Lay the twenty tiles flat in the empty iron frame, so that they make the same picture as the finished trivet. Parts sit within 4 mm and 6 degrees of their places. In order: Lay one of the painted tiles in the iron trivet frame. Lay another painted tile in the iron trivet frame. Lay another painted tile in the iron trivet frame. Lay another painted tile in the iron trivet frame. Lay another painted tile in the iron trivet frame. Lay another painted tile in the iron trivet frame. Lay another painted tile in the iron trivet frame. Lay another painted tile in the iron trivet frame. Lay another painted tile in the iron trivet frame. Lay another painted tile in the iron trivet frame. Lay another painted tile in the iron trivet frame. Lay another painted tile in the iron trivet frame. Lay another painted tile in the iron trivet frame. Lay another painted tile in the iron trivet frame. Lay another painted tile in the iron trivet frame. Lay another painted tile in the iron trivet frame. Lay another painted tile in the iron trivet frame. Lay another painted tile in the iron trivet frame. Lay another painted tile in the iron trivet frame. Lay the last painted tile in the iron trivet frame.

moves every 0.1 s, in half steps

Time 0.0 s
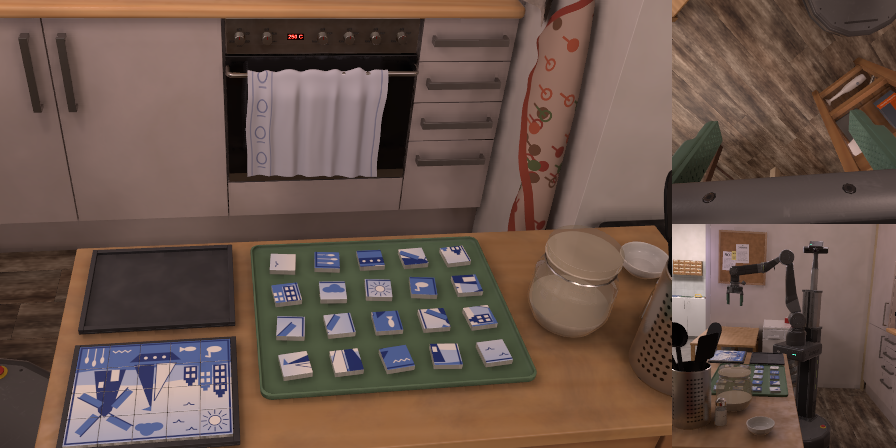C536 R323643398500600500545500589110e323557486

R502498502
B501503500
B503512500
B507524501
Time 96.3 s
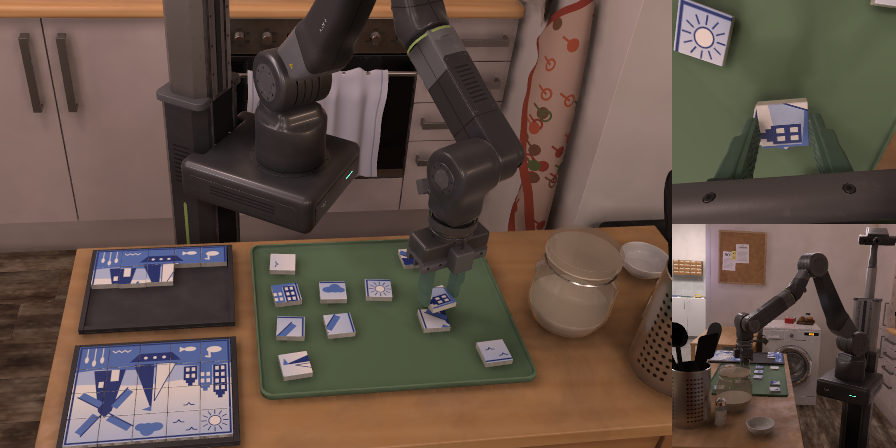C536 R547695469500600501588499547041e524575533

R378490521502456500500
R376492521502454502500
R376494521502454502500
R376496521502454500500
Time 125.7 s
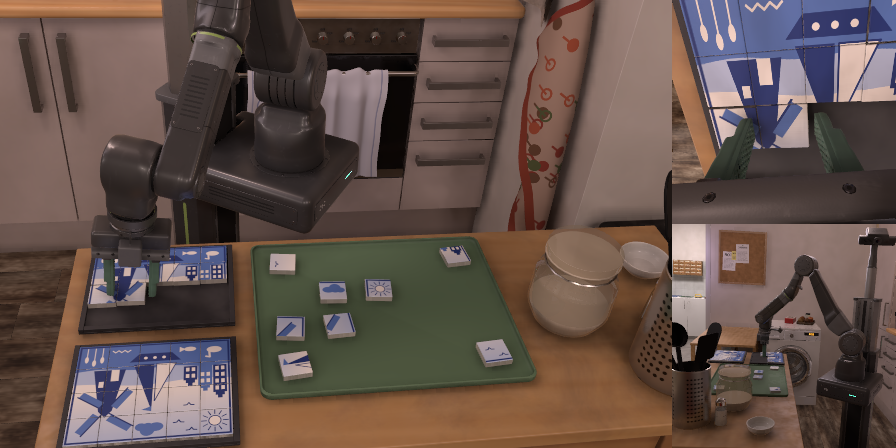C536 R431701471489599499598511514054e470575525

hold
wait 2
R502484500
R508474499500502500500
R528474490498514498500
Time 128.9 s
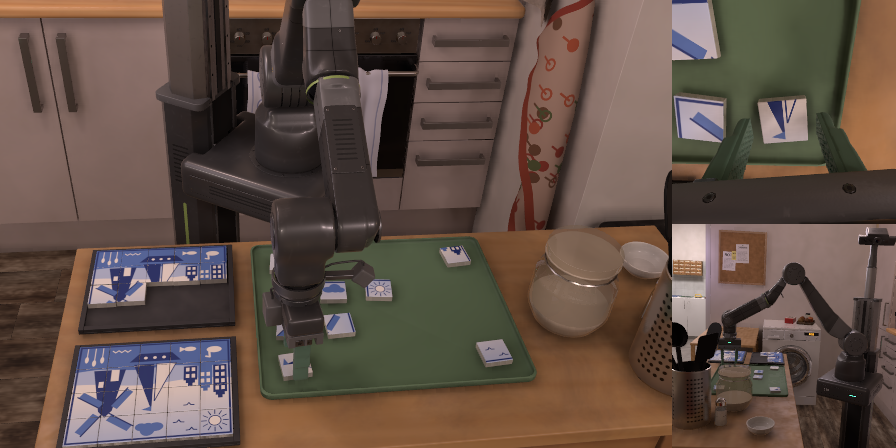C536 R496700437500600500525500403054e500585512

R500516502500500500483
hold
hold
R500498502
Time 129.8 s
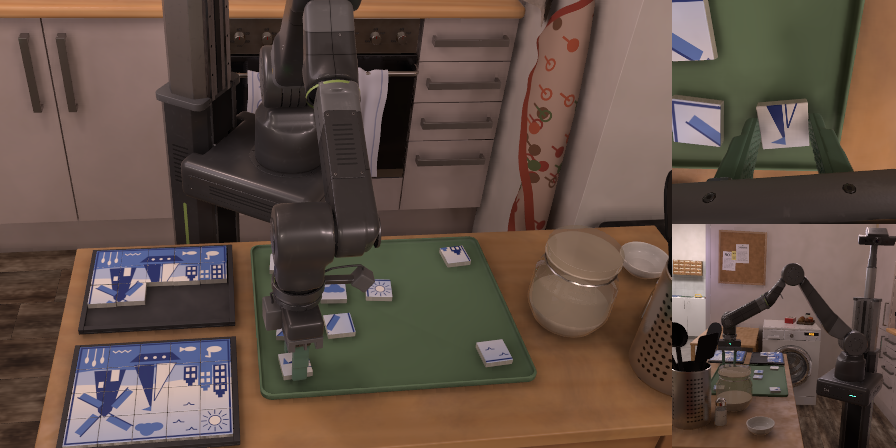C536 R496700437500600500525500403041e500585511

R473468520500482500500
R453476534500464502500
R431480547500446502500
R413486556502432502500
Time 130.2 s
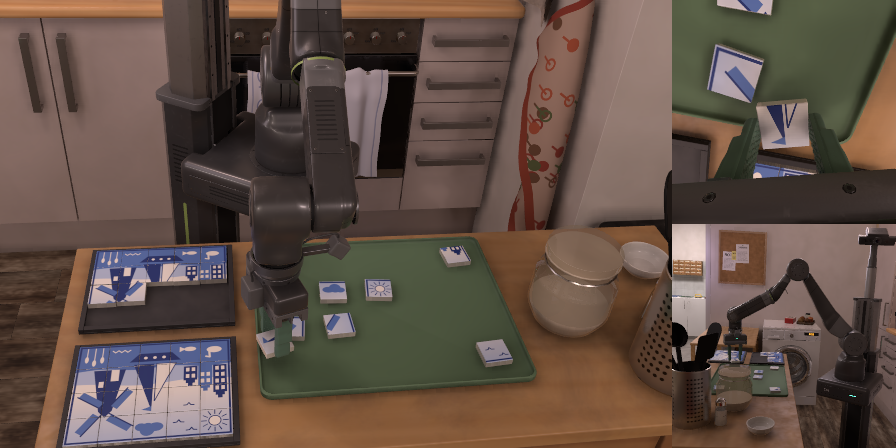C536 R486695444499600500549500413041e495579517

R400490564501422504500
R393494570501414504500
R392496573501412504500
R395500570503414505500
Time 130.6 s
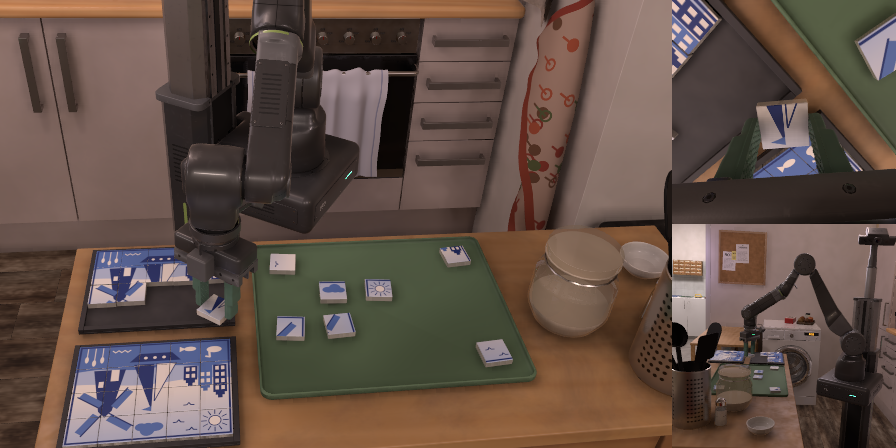C536 R463694458497600499591502459041e484573525

R404506563503424505500
R420510553503434505500
R442512540501452504500
R464514525502468502500
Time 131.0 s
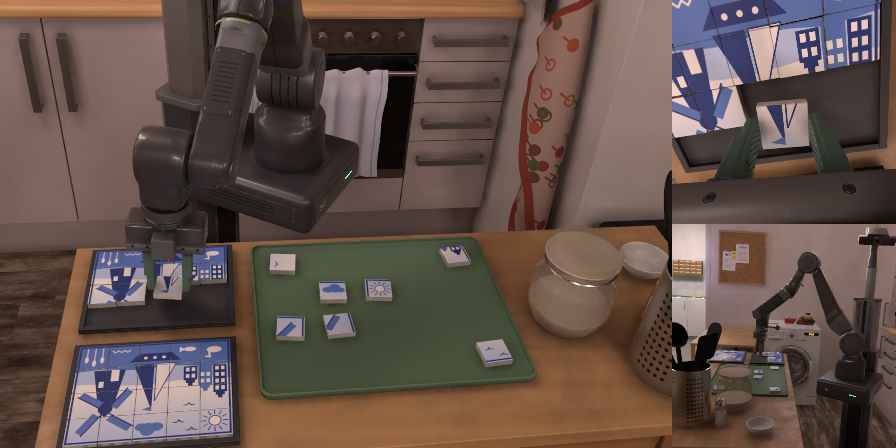C536 R445696469495600499600505507041e476571529

R484510514502484502500
hold
hold
R502498500500500500500
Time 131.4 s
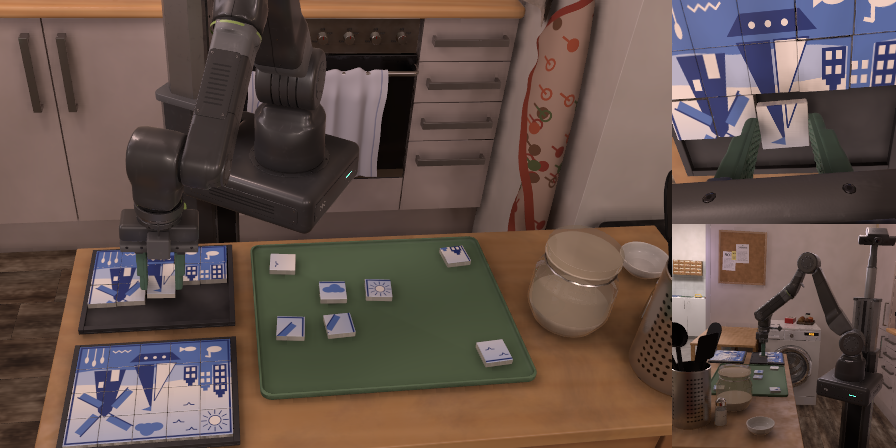C536 R443697471494600499599506514041e475571529

hold
hold
R498506502498500502500
R495512503497500504500
R495512505499500506500
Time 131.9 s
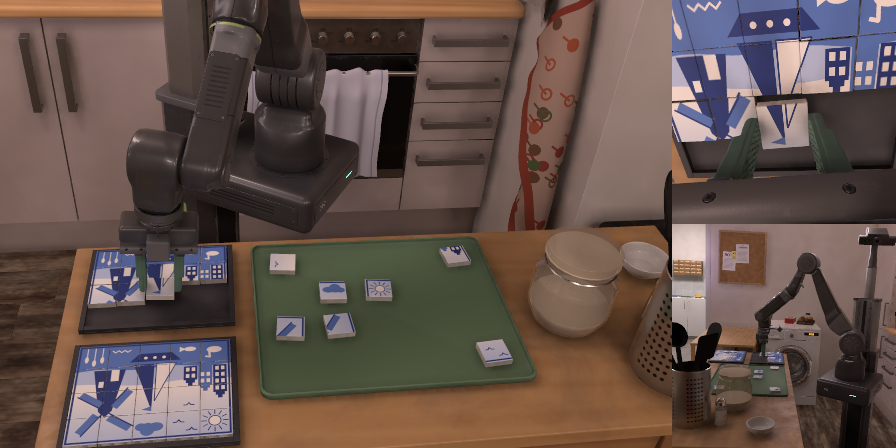C536 R442699471493600499599507514041e475572528

R495510507499500506500
R497508508
R497506506500500502513
hold
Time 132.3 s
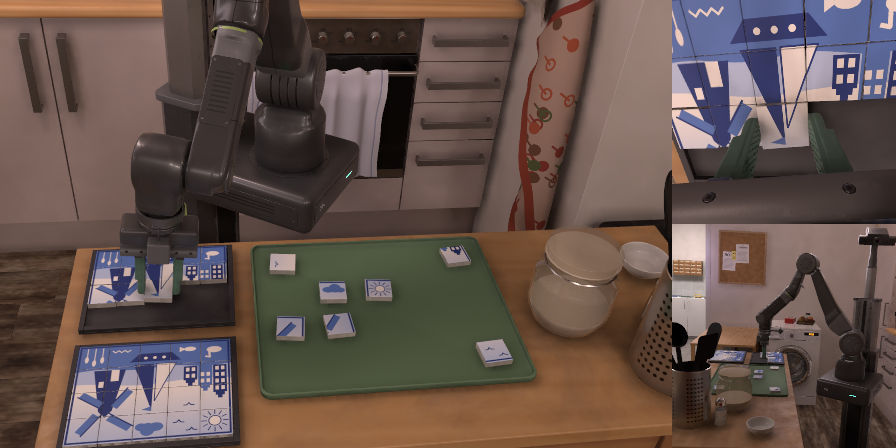C536 R441701472490600498599510514041e475572527

hold
hold
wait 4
R502500500
hold
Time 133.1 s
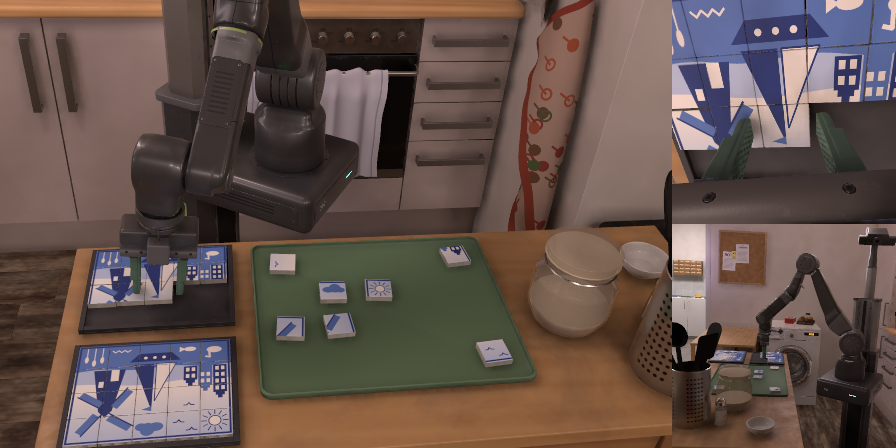C536 R441701472490599498599510514054e475572527

hold
hold
R504486503
R507474505500504500500
R521474511498518498500
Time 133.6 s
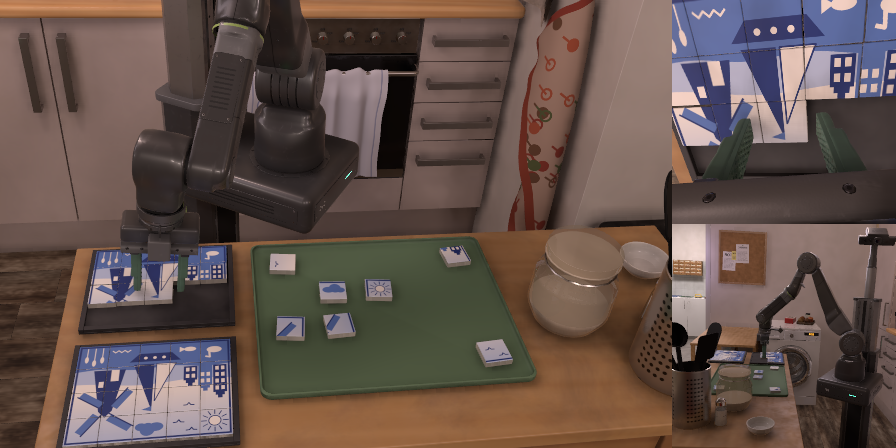C536 R442698472490599498599510513054e475571529

R536480515496534497500
R553484524496550497500
R564486529497564495500
R572490533495574493500
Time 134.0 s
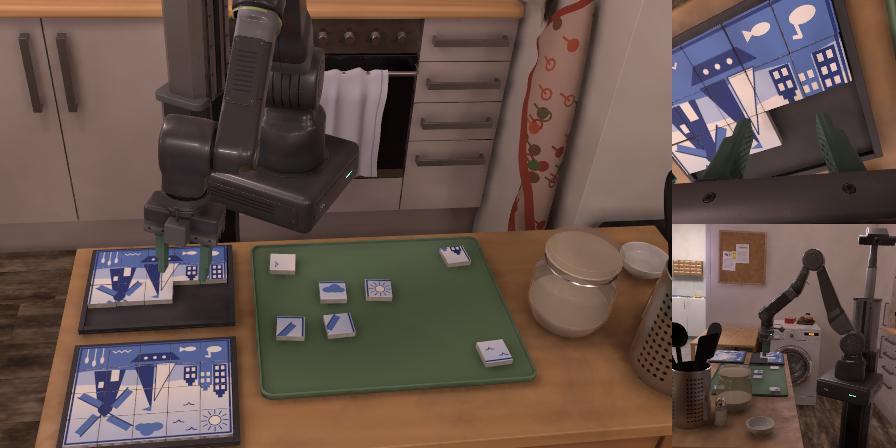C536 R453695477492600499597507476054e481567535

R578492535495578493500
R580496536497580493500
R580498536497582493500
R580500536497582495500
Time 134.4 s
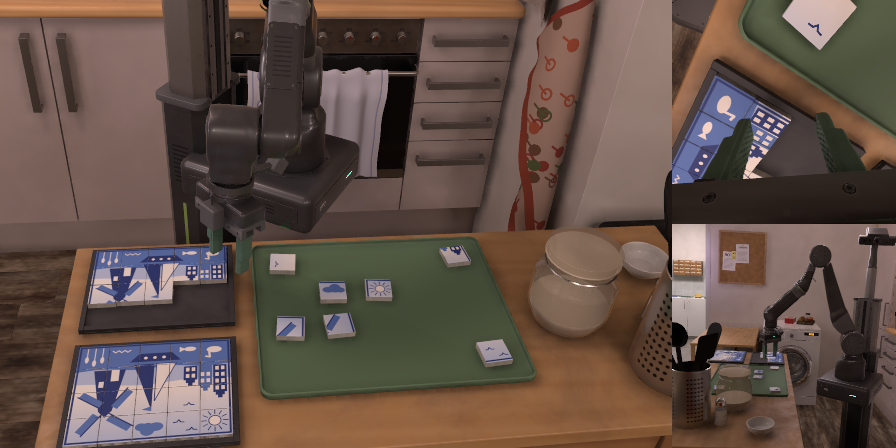C536 R470694485496600499566502425054e488563542

R578502535499580494500
R570504532499572494500
R559508527501562496500
R544510520501546496500
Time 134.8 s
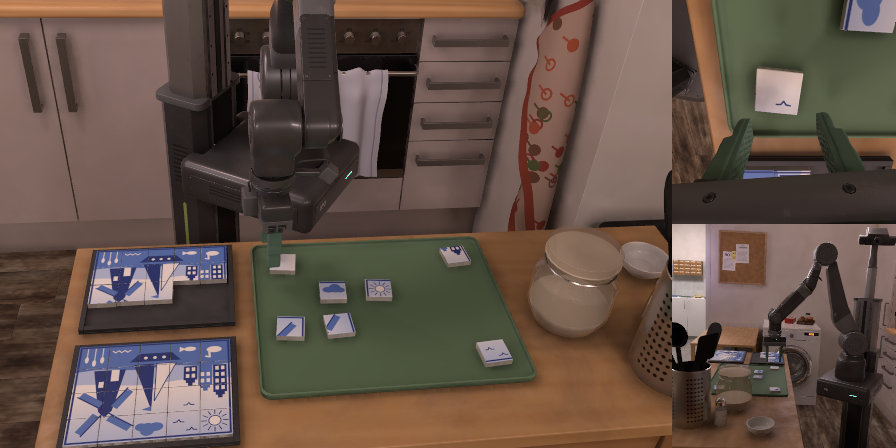C536 R485695491499600500517500402054e494562546

R528512514500528498500
R513508508500514498500
hold
hold
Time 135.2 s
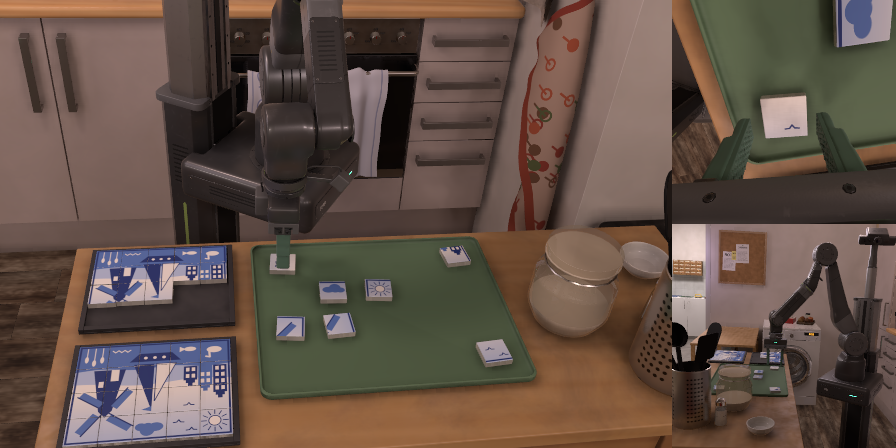C536 R489697493500600500504500400054e495562546

hold
R500512500
R500524500
R500524500
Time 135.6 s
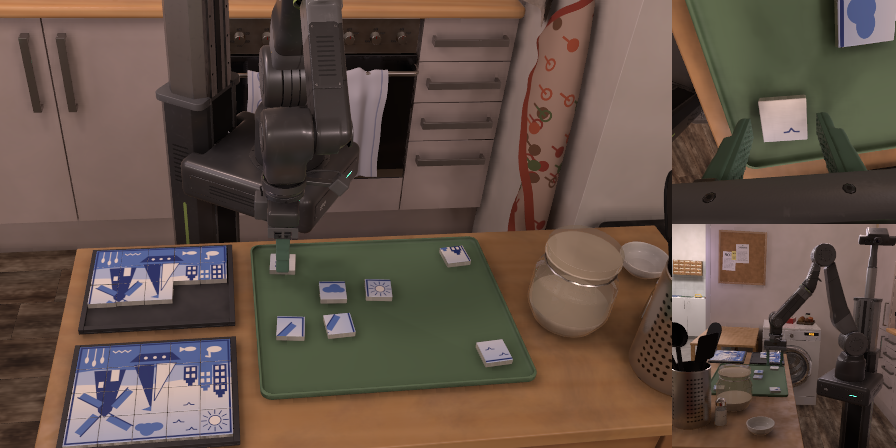C536 R489700493500600500504500400054e495563543

R500514502498502500483
R499506504
R502502502500500500500
R502500502
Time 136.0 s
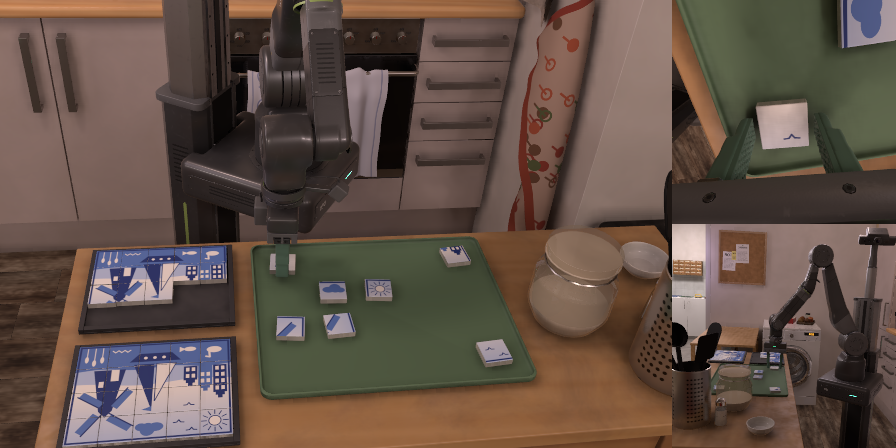C536 R489702493500600500503500400042e496564541

hold
hold
R500496502500500500496
R498482500
R494470497500496500500
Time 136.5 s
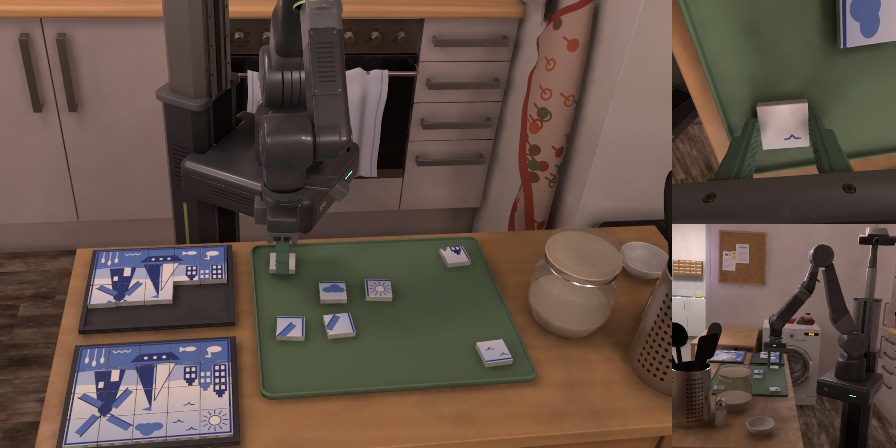C536 R489700493500600500503500400041e495564542

R485470494500482502500
R474476486500466502500
R462484480500450502500
R455488475500436502500
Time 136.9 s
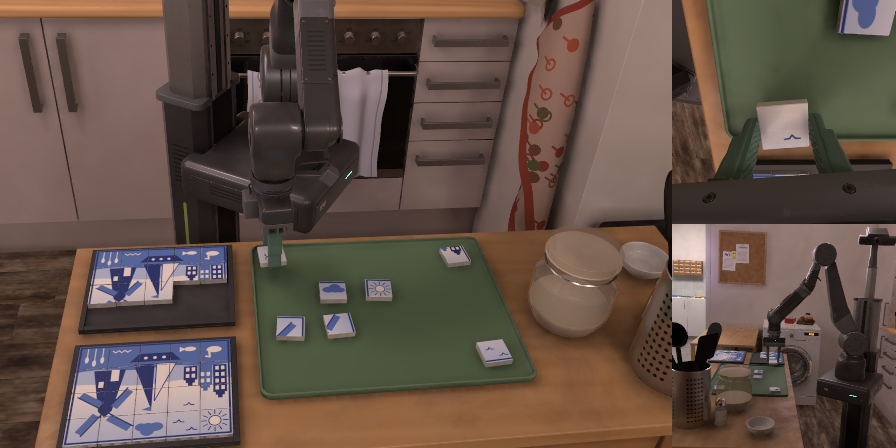C536 R483695490499600500528500404041e492562545

R448490470500426502500
R444492470501422504500
R442496469501420504500
R444498468501418504500
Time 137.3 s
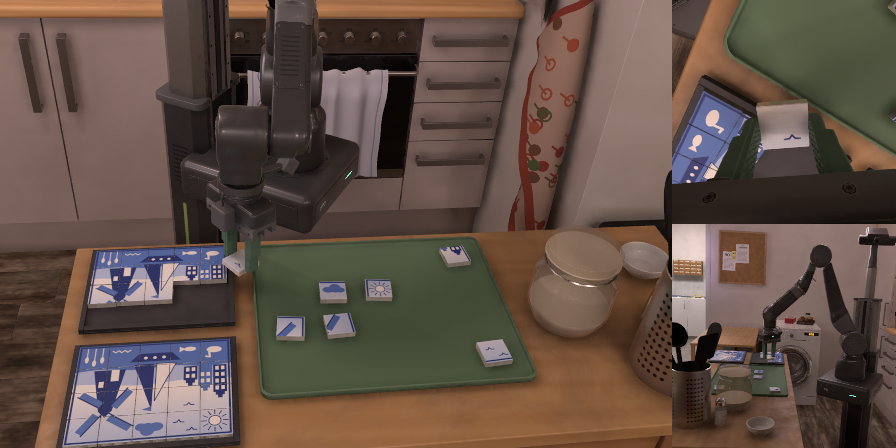C536 R471694482498600500576502435041e488564540

R444500468501418504500
R444502468501420504500
R449506473502428502500
R457508476502438502500
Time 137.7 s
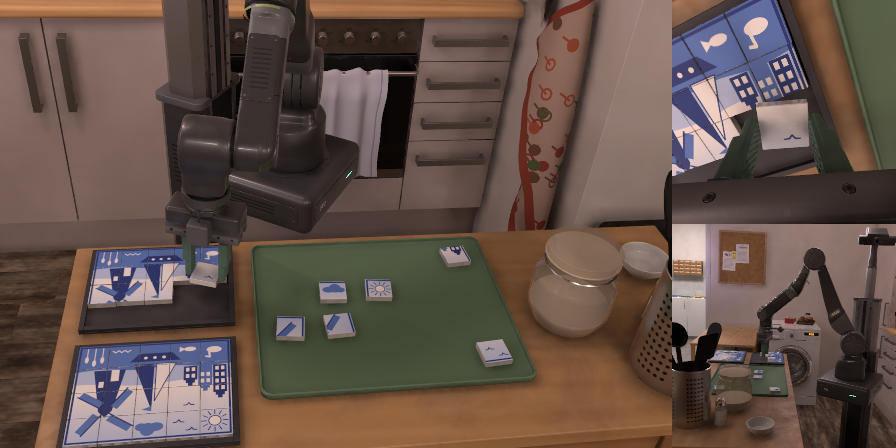C536 R459694475496600499599504489041e482567534

R470512484502454502500
R481514489502470502500
R490510497500486502500
hold
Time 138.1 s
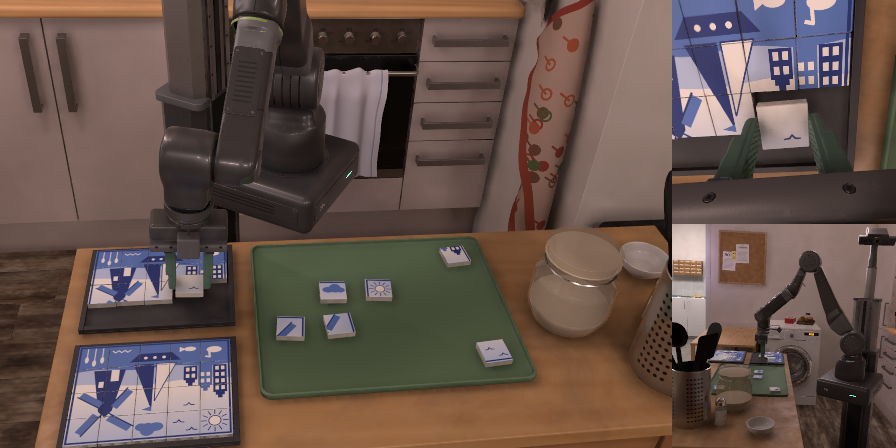C536 R453697472495600499599505514041e480570530

R502498502
hold
hold
R499506504499500504500
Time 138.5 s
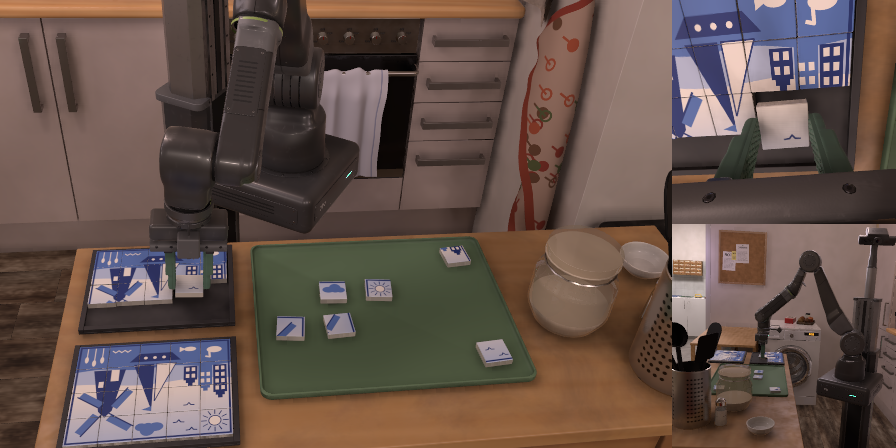C536 R453697472494600499599506514041e480570530

R497512506499500508500
R495512507499500508500
R495510507499500506500
R495508507
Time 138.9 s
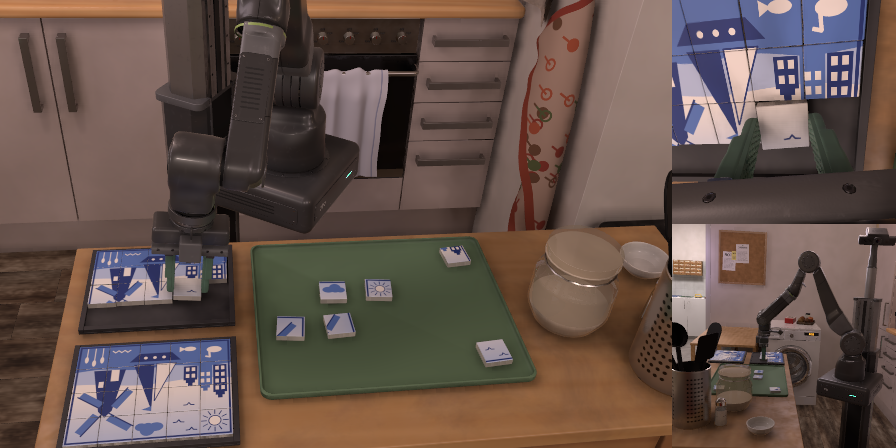C536 R452700473489599499598511514041e481571529

R497506504500500502513
hold
hold
hold
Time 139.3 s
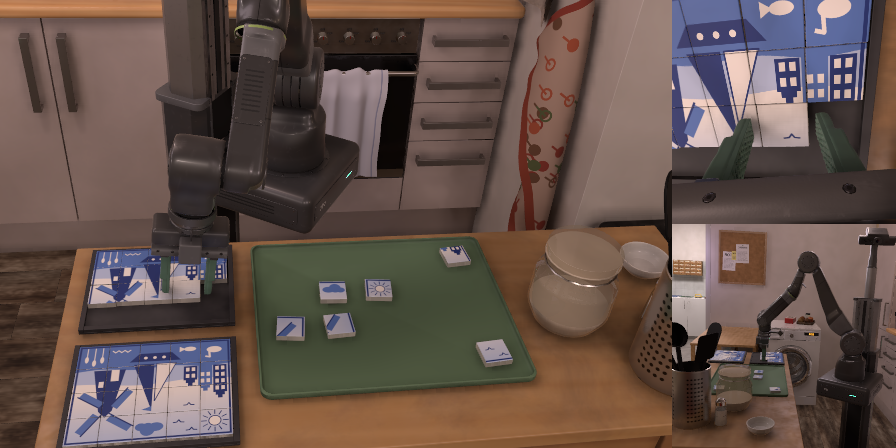C536 R452701473489599499598511514054e481571528

hold
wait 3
R502486502
R509474505
R531476510
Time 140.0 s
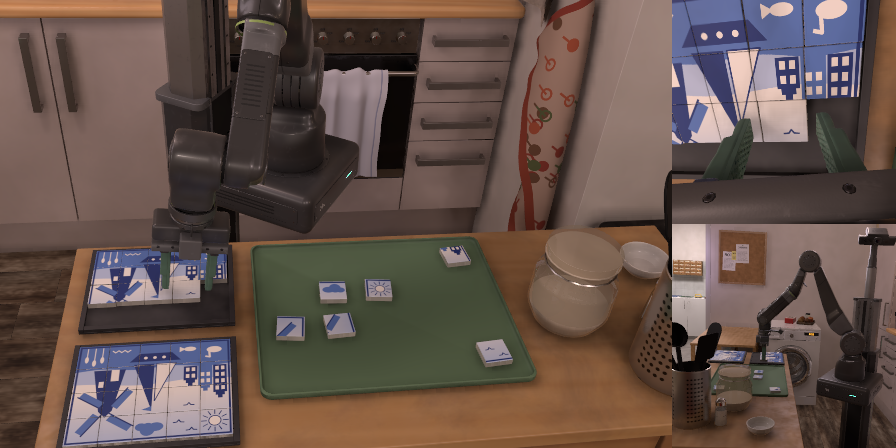C536 R453698474489599498598511514054e481569531

R552484516500498498500
R576488521
R595490526501498496500
R609492530501496496500
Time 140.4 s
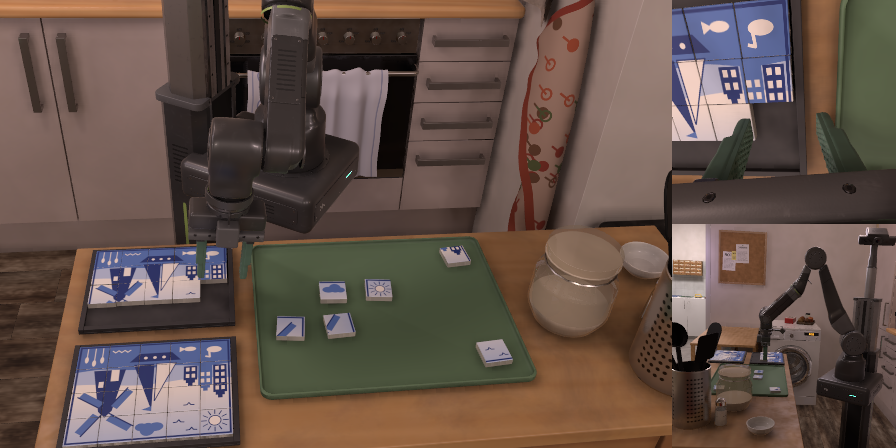C536 R469695478490600498598510515054e489566537

R615492531501496496500
R618494533501496496500
R620494533503496496500
R620496533503498494500
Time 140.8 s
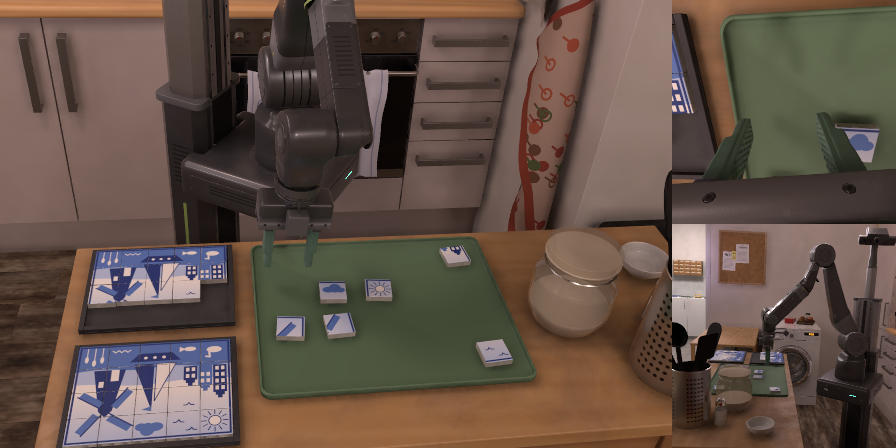C536 R494694485492600499598508518054e499563544

R618498533501498494500
R618498533501496494500
R620498533
R621500531501496496500
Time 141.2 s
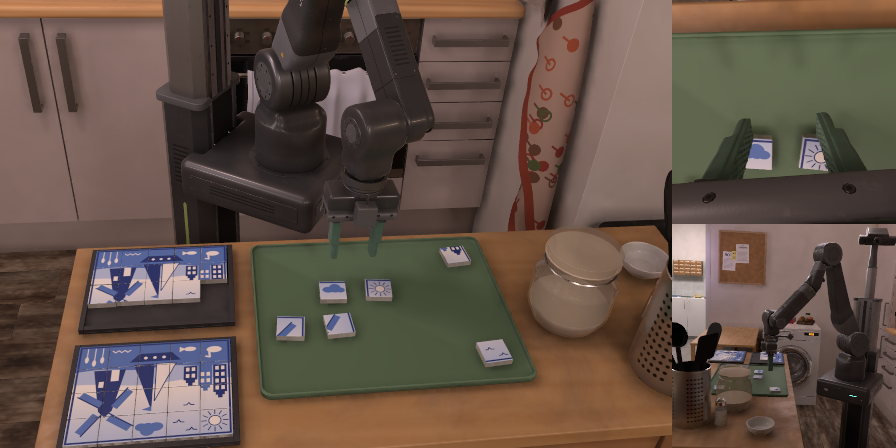C536 R520694492495600499598505520054e509563549

R618502533501496494500
R618502533501496494500
R617504531
R607506528501498496500
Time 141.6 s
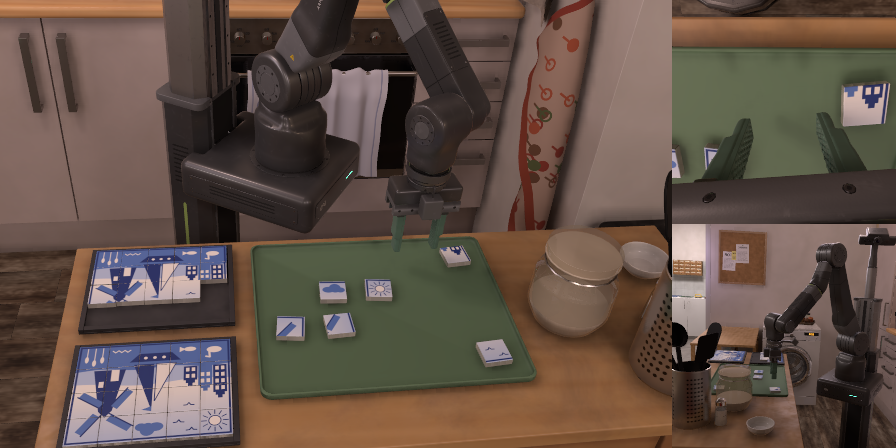C536 R549695500497600500597503523054e522566553

R590508523501498494500
R564510517
R543508512501498496500
R521506507500498498500
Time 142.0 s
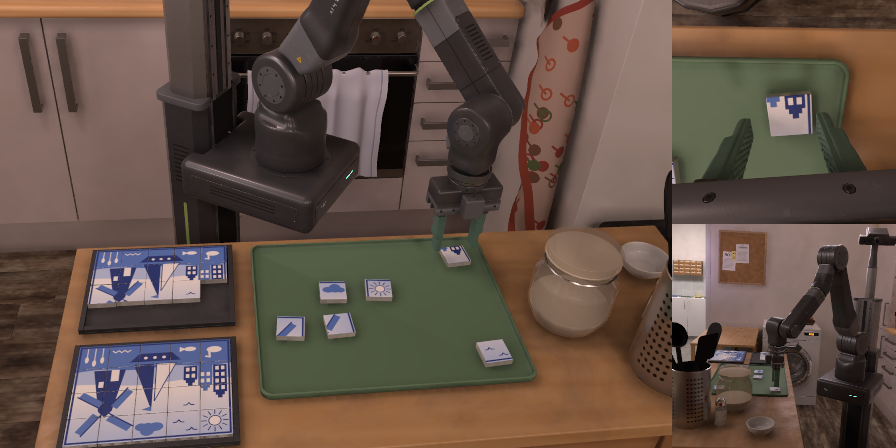C536 R562697503500600500597500524054e528568553

hold
hold
hold
hold
hold
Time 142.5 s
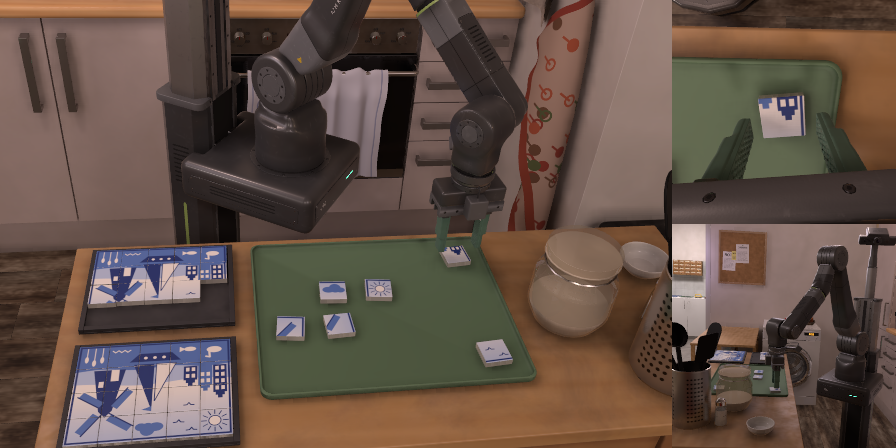C536 R562697503500600500597500525054e528568553

R496498501
hold
hold
hold
R498512500
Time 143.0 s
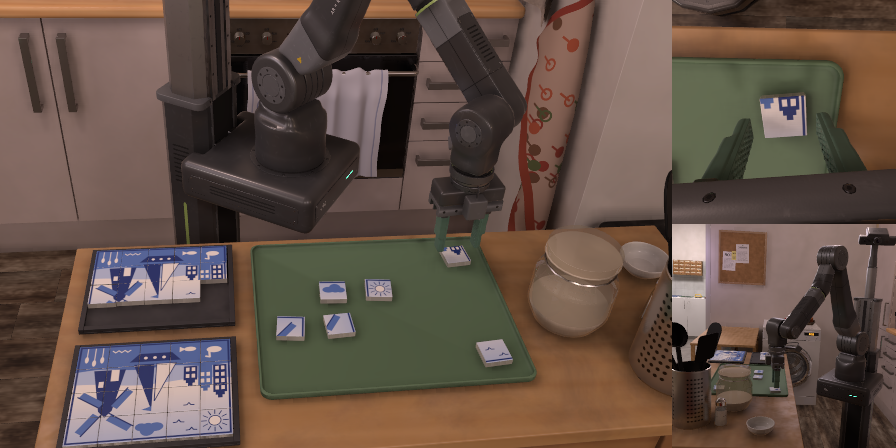C536 R562697503500600500597500525054e528568553

R498524500500502500500
R500524502
R500516502500500500483
hold
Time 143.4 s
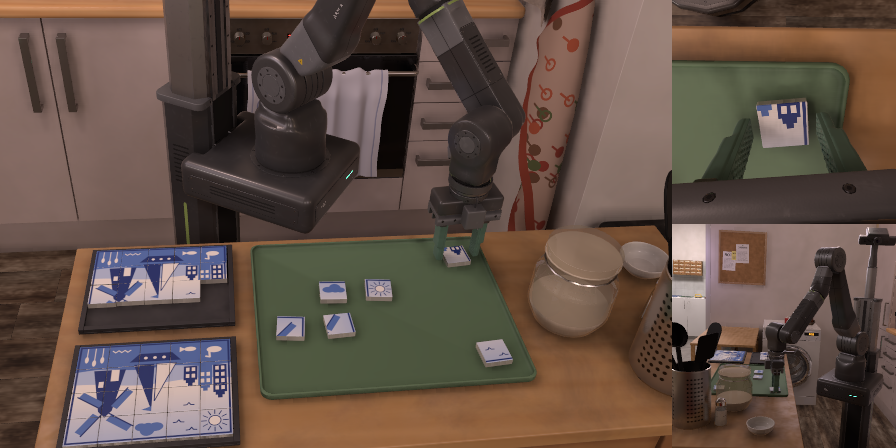C536 R562701503500600500597500524054e530570550

R498500502
hold
hold
hold
R498496502500500500496
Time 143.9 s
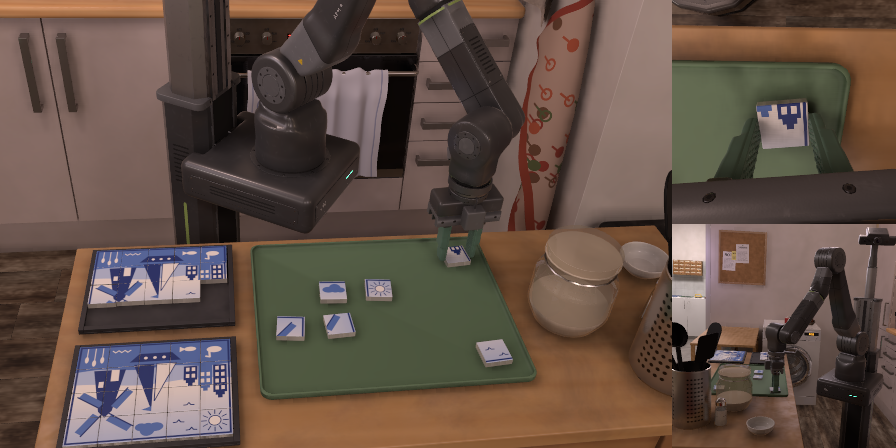C536 R562702503500600500597500524041e530570550

R496482501
R490468499
R471470494
R445480486500502500500
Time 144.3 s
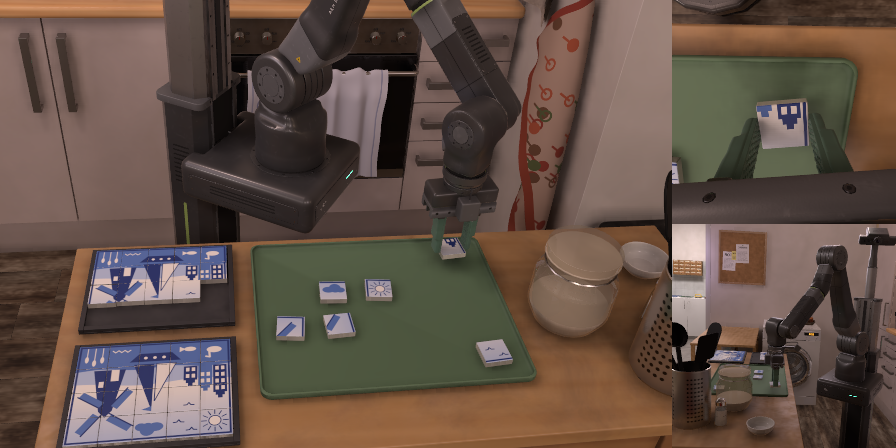C536 R557696502500600500597500524041e526567552

R422486479500504502500
R403488474
R389490470498502502500
R382492467498504502500
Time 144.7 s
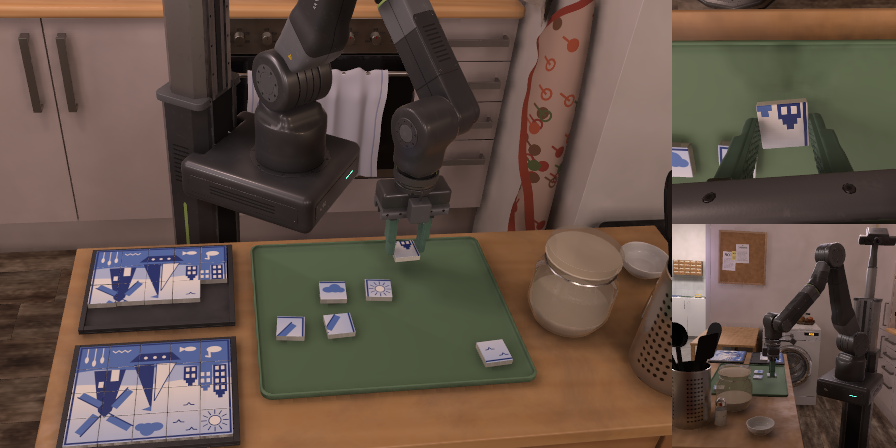C536 R536694495499600500598501521041e516564550

R380494467499504504500
R378496466499504504500
R378496466499504504500
R378496466499504504500
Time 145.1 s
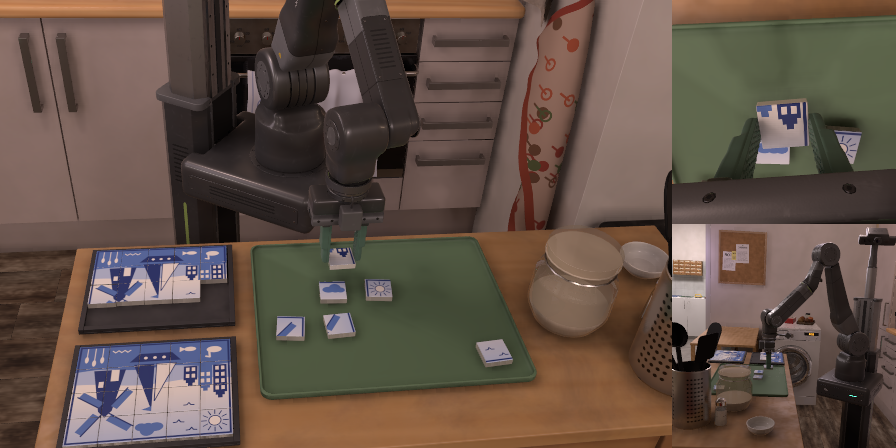C536 R509693487498600500598502518041e505563546

R380500467
R380502467497504504500
R378504466
R380504467499504504500
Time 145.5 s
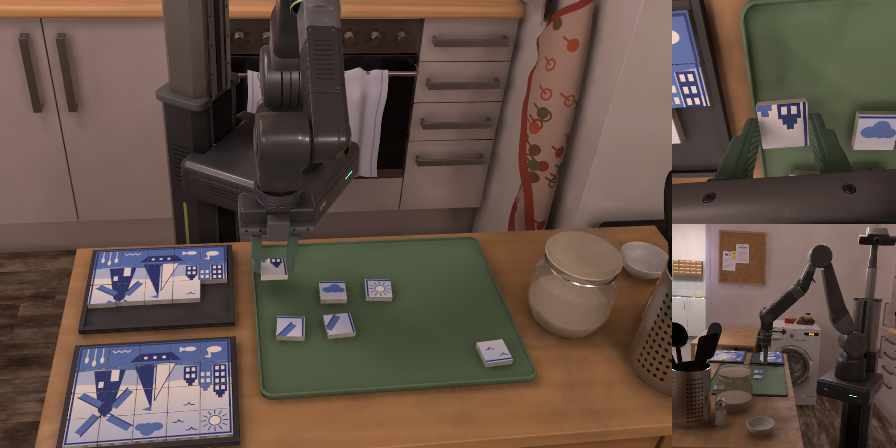C536 R482694480497600499599503516041e494565540

R393506469
R411508475499502504500
R434510482
R457512488
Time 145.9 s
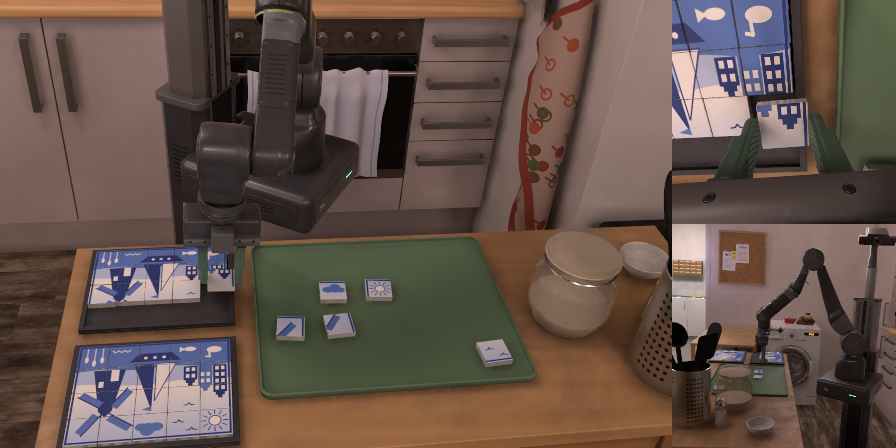C536 R464696474495600500599505514041e486568534

R481506493
hold
R500500502
hold
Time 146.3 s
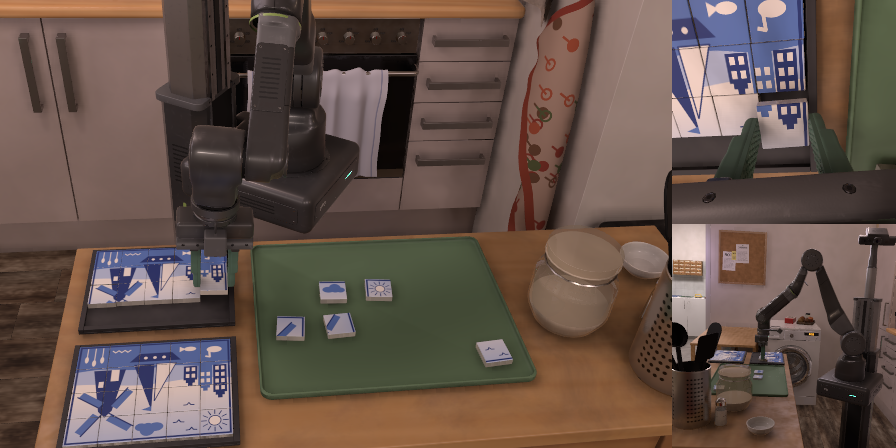C536 R463697474495600499599505514041e485569532

R502500502500502500500
R502498502
R502502502500500502500
R500510502499498506500
